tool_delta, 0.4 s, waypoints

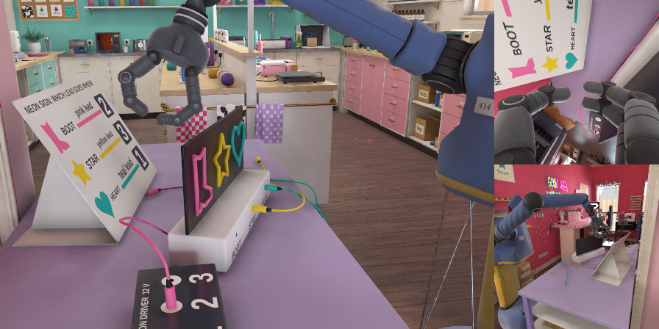R -176 172 833, -38 88 -27, 91 41 3, 19, tips 0 -21 158, 15 20 160, -15 20 160. Base. Camera 391, 0 30 95, 100 1 0

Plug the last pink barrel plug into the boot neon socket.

R579508527486526547499t500500500i500501500m500501500
